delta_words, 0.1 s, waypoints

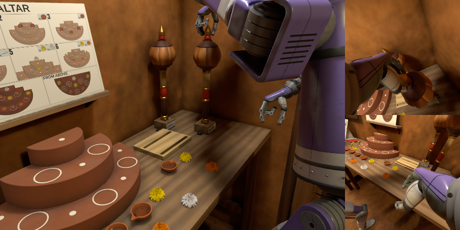R 380 396 918, -16 91 -39, -93 0 38, 28, tips 15 17 124, 15 77 126, 6 43 75, -10 40 66. L 154 80 1186, 1 100 0, 89 -1 -45, 31, tips 15 -24 125, 24 -69 125, 7 -69 125, -10 -41 65. Base. Camera 562, -1 37 93, 100 2 0

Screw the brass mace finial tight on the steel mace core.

R right 0 tipaway 0 close 1t500500500m500501500r500500501 L right 1 up 1 near 1 ccw 8 close 1t500500500i501499500m500500501r500500500 B500500500
